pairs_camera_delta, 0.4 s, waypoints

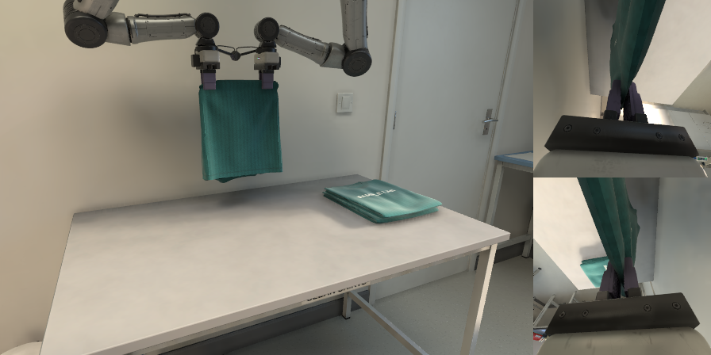R -2 -316 1161, 0 96 28, -41 -26 88, 10. L -185 -292 1081, 0 96 28, 41 25 -87, 9. Base. Camera 449, 0 -96 -28

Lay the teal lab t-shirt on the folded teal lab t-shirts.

R: position x=+0 y=+0 z=+0 rotation rx=+0.3 ry=+0.3 rz=-0.1 grip=-5 | L: position x=+1 y=-1 z=+0 rotation rx=-0.2 ry=+0.2 rz=+0.4 grip=-2 | base forward=-1 left=-124 turn_left=-0.1
